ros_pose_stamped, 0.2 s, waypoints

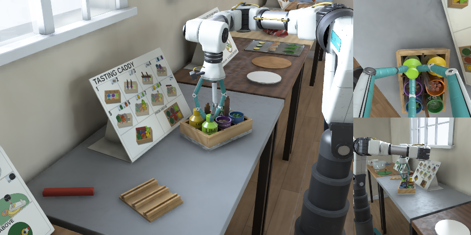R 398 -124 104, 1 0 -100, 27 -96 0, 21, tips 0 -16 198, 15 9 198, -15 9 198. Base. Camera 321 1087 693, 14 -89 -44, -99 -16 0
pose: {position: {x: 0.3976, y: -0.1241, z: 0.1043}, orientation: {x: 0.991, y: 0.137, z: 0.005, w: 0.001}}
gripper: {position: 0.0210}
thumb: {thumb_x: 0.0000, thumb_y: -0.0160, thumb_z: 0.1975}
index: {index_x: 0.0147, index_y: 0.0091, index_z: 0.1980}
middle: {middle_x: -0.0149, middle_y: 0.0091, middle_z: 0.1979}
base: {forward: 0.0000, left: 0.0000, turn_left: 0.000}

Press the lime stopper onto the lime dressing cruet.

pose: {position: {x: 0.3971, y: -0.1253, z: 0.0905}, orientation: {x: 0.991, y: 0.137, z: 0.001, w: 0.002}}
gripper: {position: 0.0207}
thumb: {thumb_x: 0.0000, thumb_y: 0.0084, thumb_z: 0.1883}
index: {index_x: -0.0183, index_y: -0.0099, index_z: 0.1831}
middle: {middle_x: 0.0177, middle_y: -0.0098, middle_z: 0.1831}
base: {forward: -0.0001, left: 0.0001, turn_left: 0.000}
